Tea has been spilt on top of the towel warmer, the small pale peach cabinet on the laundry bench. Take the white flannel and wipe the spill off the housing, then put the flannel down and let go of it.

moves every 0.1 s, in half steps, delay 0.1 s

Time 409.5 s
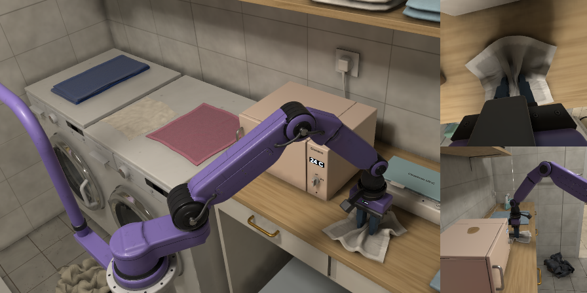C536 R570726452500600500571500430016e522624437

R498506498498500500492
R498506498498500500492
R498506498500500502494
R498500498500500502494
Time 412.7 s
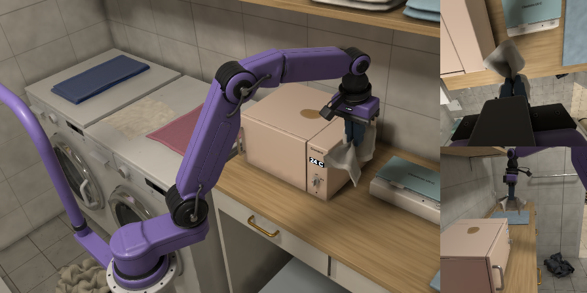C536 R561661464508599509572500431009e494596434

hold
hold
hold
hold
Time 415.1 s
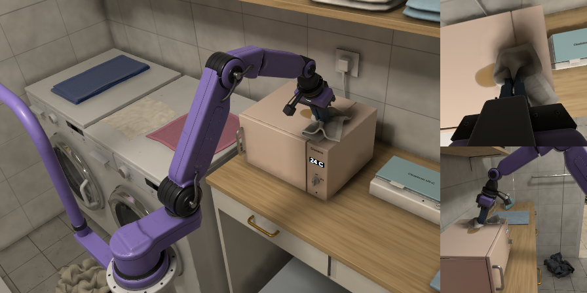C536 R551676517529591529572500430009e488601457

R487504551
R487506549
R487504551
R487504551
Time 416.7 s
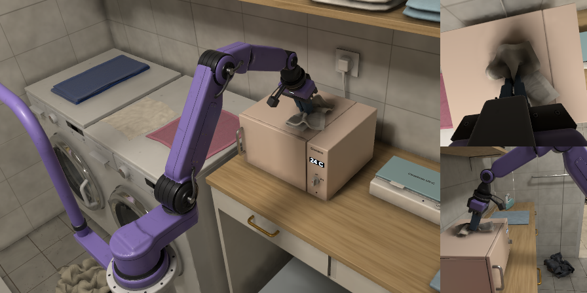C536 R542677530529591530572500430009e484602465

R517500434
R515482436
R517462436
R519448436
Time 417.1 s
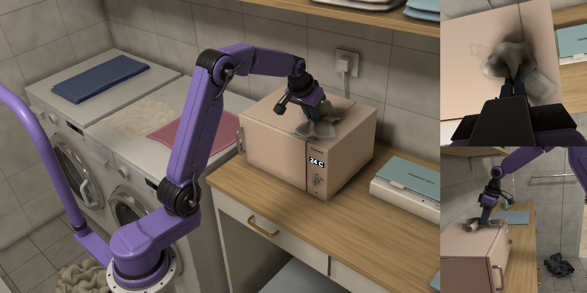C536 R546674514528591529572500430009e484598456

R518446432
R522458421493500507500
R528474406486500513500
R532486397482500515500
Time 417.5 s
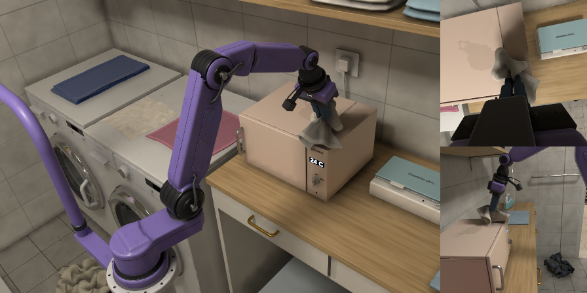C536 R550664498525593526572500430009e483594446

R534492394483500517500
R534492396484500515500
R533492401486500513500
R526494418488500512500
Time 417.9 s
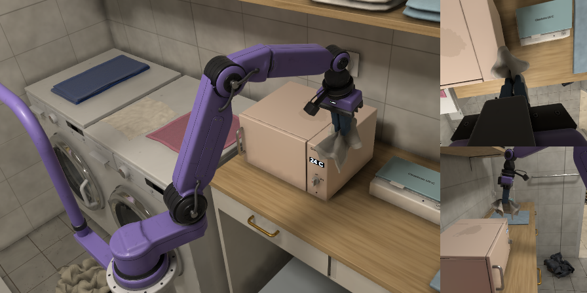C536 R558662475514598515572500430009e489595438

R519494438490500510500
R510496468
hold
hold
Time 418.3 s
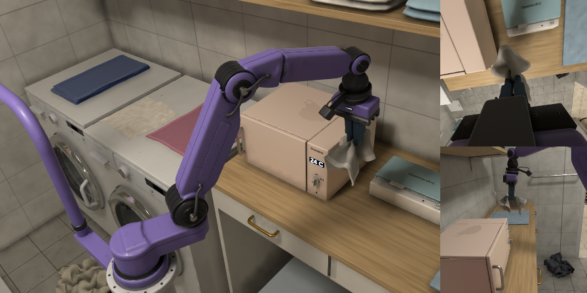C536 R561661464508599509572500430009e494596434

hold
R500500500
hold
R500500500
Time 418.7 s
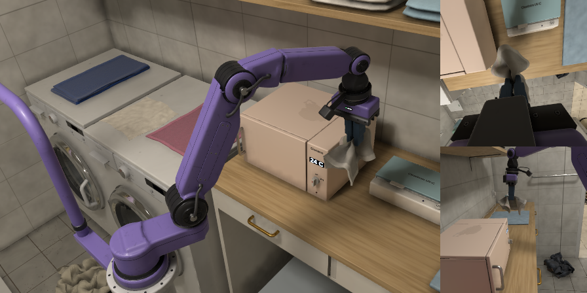C536 R561661464509599509572500430009e494596434

hold
hold
hold
hold
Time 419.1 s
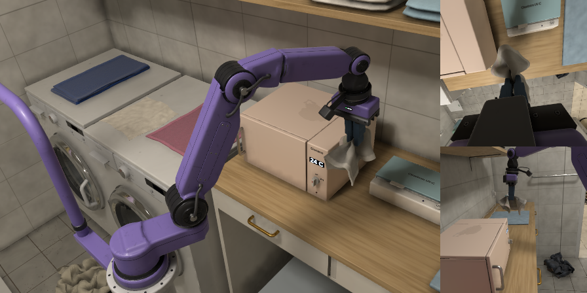C536 R561661464509599509572500430009e494596434

hold
hold
hold
hold
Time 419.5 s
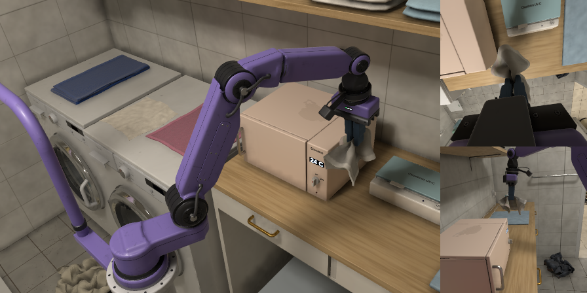C536 R561661464509599509572500430009e494596434

hold
hold
hold
hold
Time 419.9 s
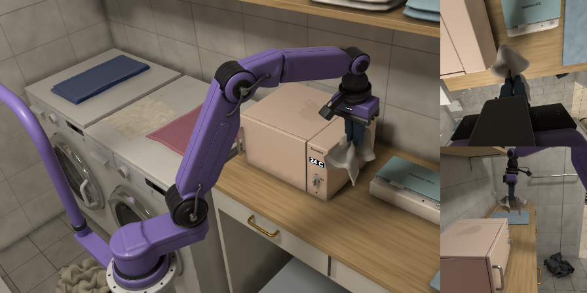C536 R561661464509599509572500430009e494596434

hold
hold
hold
hold
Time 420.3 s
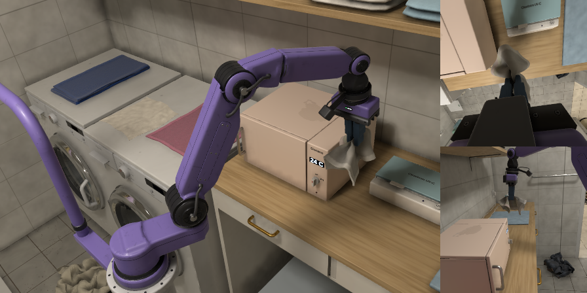C536 R561661464509599509572500430009e494596434

hold
hold
hold
R506526491498500502500
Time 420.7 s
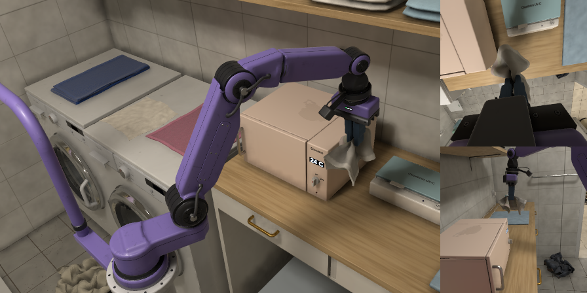C536 R561661464509599509572500430009e494596434

R515554479495500505500
R521576470493500507500
R524592465493500507500
R526600463493500507500
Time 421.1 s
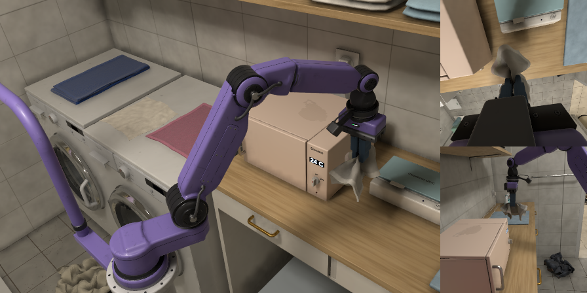C536 R565674459505600505572500430009e499599434

R525600467493500505500
R518602474495500505500
R513604481496500503500
R506602491
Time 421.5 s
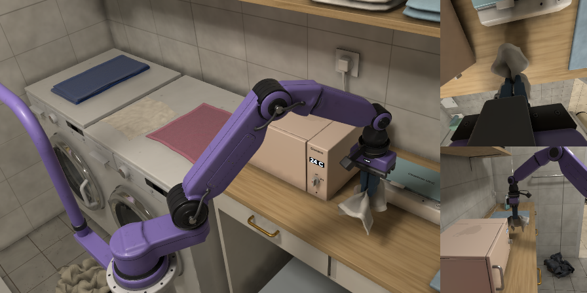C536 R569697453500600501572501430009e510608435

R502596498
R500580500
R500564500
R500550500
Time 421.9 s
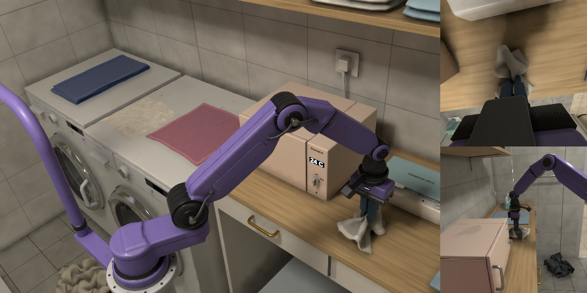C536 R570716452500600500572500430009e518617436

R500538500
R500522500
hold
hold
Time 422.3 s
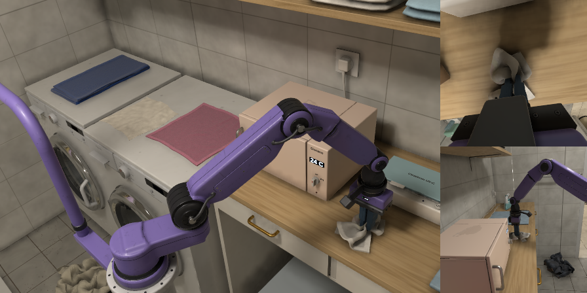C536 R570723452500600500572500430009e521622437

hold
R500502500500500500534
hold
hold
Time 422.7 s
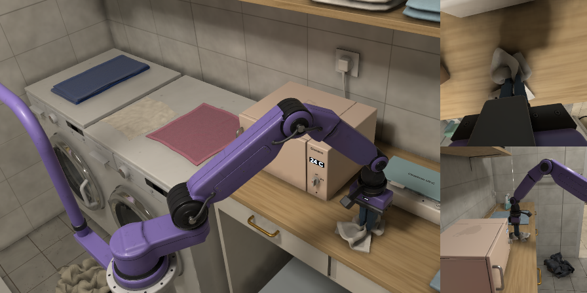C536 R570723452500600500572500430009e521622437

hold
hold
hold
hold
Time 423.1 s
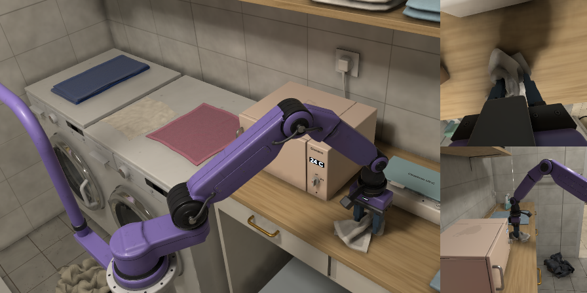C536 R570723452500600500572500430043e521622437

hold
hold
hold
hold
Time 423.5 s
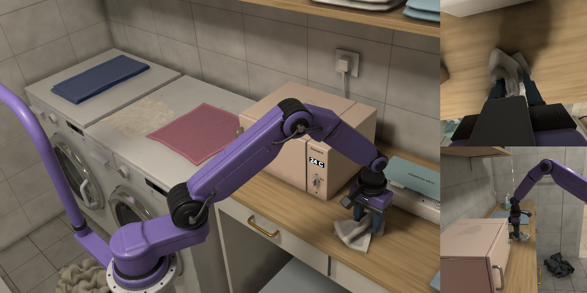C536 R570723452500600500572500430043e521622437

hold
hold
hold
hold
